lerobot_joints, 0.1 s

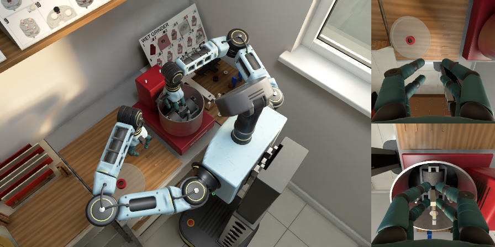R joints 105 32 -94 109 102 -90 81, 412 -70 247, 1 -1 -100, 100 -8 1, 7, tips 19 -12 131, 19 12 131, -19 12 131, -19 -12 131. L joints 106 58 -88 124 -74 98 -28, 376 188 279, 0 0 -100, -9 -100 0, 31, tips 19 24 131, 19 -23 131, -19 -23 131, -19 23 131. Torso joints 755. Base. Camera -90 482 1311, 32 -41 -85, -78 -63 1
{"right_j1.pos": 104.9, "right_j2.pos": 31.9, "right_j3.pos": -94.2, "right_j4.pos": 109.1, "right_j5.pos": 102.4, "right_j6.pos": -90.0, "right_j7.pos": 81.3, "right_grip.pos": 6, "right_thumb_x.pos": 18.8, "right_thumb_y.pos": -11.5, "right_thumb_z.pos": 131.4, "right_index_x.pos": 18.6, "right_index_y.pos": 11.6, "right_index_z.pos": 130.8, "right_middle_x.pos": -18.6, "right_middle_y.pos": 12.4, "right_middle_z.pos": 131.4, "right_ring_x.pos": -18.6, "right_ring_y.pos": -12.2, "right_ring_z.pos": 131.1, "left_j1.pos": 106.0, "left_j2.pos": 58.3, "left_j3.pos": -87.9, "left_j4.pos": 124.3, "left_j5.pos": -74.2, "left_j6.pos": 98.0, "left_j7.pos": -27.9, "left_grip.pos": 28, "left_thumb_x.pos": 18.9, "left_thumb_y.pos": 23.7, "left_thumb_z.pos": 131.4, "left_index_x.pos": 18.6, "left_index_y.pos": -23.3, "left_index_z.pos": 131.2, "left_middle_x.pos": -18.6, "left_middle_y.pos": -23.3, "left_middle_z.pos": 131.2, "left_ring_x.pos": -18.6, "left_ring_y.pos": 22.8, "left_ring_z.pos": 131.2, "t1.pos": 754.7, "forward.pos": 0.0, "left.pos": 0.0, "turn_left.pos": 0.0}

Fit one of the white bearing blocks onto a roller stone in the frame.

{"right_j1.pos": 104.3, "right_j2.pos": 32.3, "right_j3.pos": -95.4, "right_j4.pos": 109.9, "right_j5.pos": 101.3, "right_j6.pos": -88.4, "right_j7.pos": 81.5, "right_grip.pos": 6, "right_thumb_x.pos": 18.4, "right_thumb_y.pos": -11.8, "right_thumb_z.pos": 131.3, "right_index_x.pos": 18.6, "right_index_y.pos": 11.9, "right_index_z.pos": 130.9, "right_middle_x.pos": -18.6, "right_middle_y.pos": 6.6, "right_middle_z.pos": 129.3, "right_ring_x.pos": -18.6, "right_ring_y.pos": -6.3, "right_ring_z.pos": 129.1, "left_j1.pos": 105.9, "left_j2.pos": 58.2, "left_j3.pos": -88.0, "left_j4.pos": 124.3, "left_j5.pos": -74.2, "left_j6.pos": 98.0, "left_j7.pos": -27.9, "left_grip.pos": 27, "left_thumb_x.pos": 18.9, "left_thumb_y.pos": 23.6, "left_thumb_z.pos": 131.5, "left_index_x.pos": 18.6, "left_index_y.pos": -23.7, "left_index_z.pos": 131.3, "left_middle_x.pos": -18.6, "left_middle_y.pos": -23.7, "left_middle_z.pos": 131.3, "left_ring_x.pos": -18.6, "left_ring_y.pos": 22.9, "left_ring_z.pos": 131.3, "t1.pos": 755.0, "forward.pos": 0.0, "left.pos": 0.1, "turn_left.pos": 0.0}
